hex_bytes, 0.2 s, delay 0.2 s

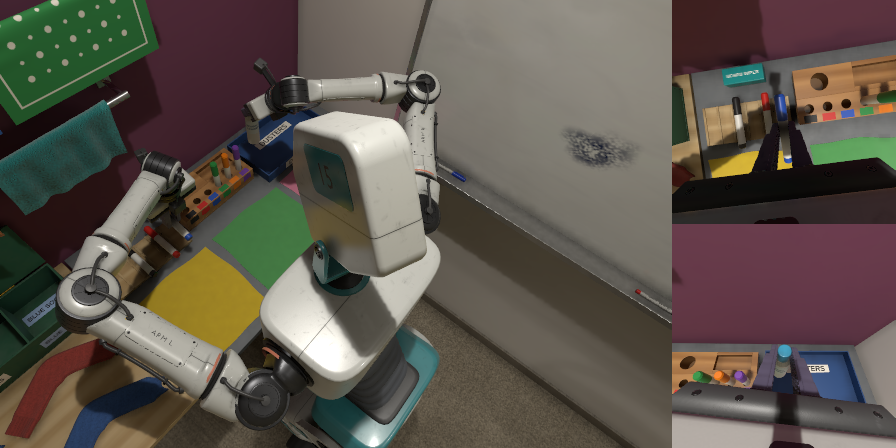R -164 844 883, -48 71 51, 73 0 68, 23. L -341 947 581, -18 97 14, 62 0 78, 17. Base. Camera 1799, 7 85 53, 100 -8 0

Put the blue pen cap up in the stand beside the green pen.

800800800800800800FFF7F380576E7FE8867FEFFF800800800
